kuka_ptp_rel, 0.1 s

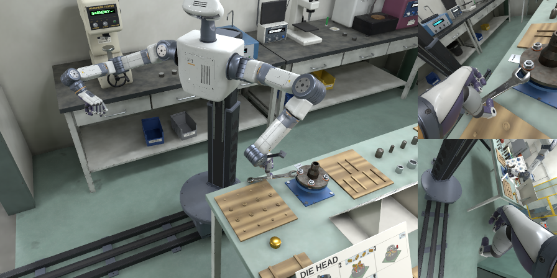R joints 17 65 -5 92 -74 99 76, 439 -421 993, 24 9 -97, -36 93 0, 22, tips 16 21 107, 17 72 108, 7 44 74, -10 40 66, -22 39 60. L joints -60 115 13 112 107 -75 -128, 245 451 879, -11 30 -95, 95 32 -1, 23, tips 16 -20 107, 17 -72 108, 6 -43 74, -10 -40 66, -21 -39 59. Torso joints 752. Base. Camera 1307 775 1906, -67 -41 -61, -52 85 -1

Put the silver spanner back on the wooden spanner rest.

R: PTP_REL {A1 0.03, A2 -0.01, A3 -0.02, A4 -0.05, A5 -0.01, A6 0.02, A7 -0.03}
R: GRIP(22.0)
L: PTP_REL {A1 -0.15, A2 0.15, A3 0.04, A4 0.26, A5 -0.37, A6 0.26, A7 -0.03}
L: GRIP(18.4)
L: SET_thumb({thumb_x 0.2, thumb_y -1.1, thumb_z -0.2})
